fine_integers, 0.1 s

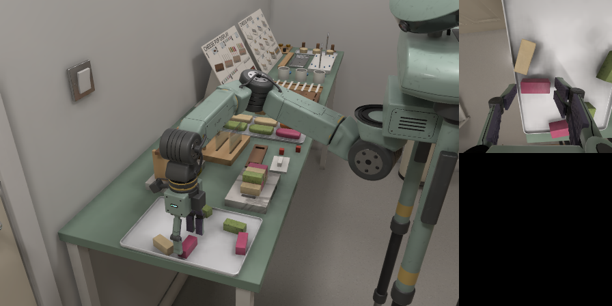R 622 298 45, 0 0 -100, -10 -99 0, 69. Base. Camera 287 972 694, 28 -83 -49, -95 -32 0
62244,29825,4504,-31343,1629,8,6857,0,0,0

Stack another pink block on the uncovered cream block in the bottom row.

62244,29825,3104,-31342,1624,-1,6858,3,-16,0
